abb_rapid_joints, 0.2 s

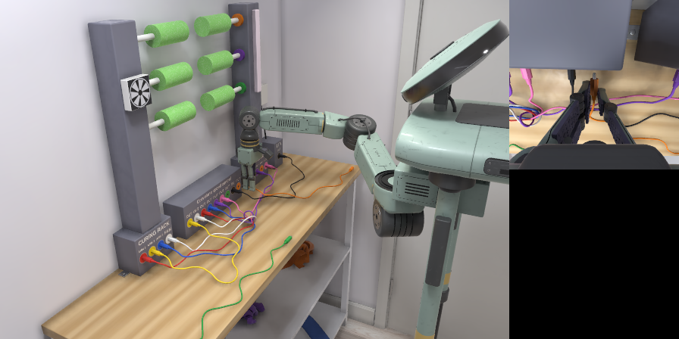R joints 60 109 -85 86 108 -95 26, 762 -145 68, 2 0 -100, 2 -100 0, 11. Torso joints 580. Base. Camera 25 1091 753, 46 -79 -40, -87 -49 -3
MoveAbsJ [60.5,108.7,-85.2,85.9,108.0,-94.7,26.1], vmax, fine, tool0;
g_MoveTo 11.2;
Set_torso [579.6];
Set_base [0.0,0.0,0.0];

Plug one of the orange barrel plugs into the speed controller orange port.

MoveAbsJ [59.8,108.6,-86.4,85.4,107.7,-93.5,25.8], vmax, fine, tool0;
g_MoveTo 0.4;
Set_base [0.1,0.0,0.0];
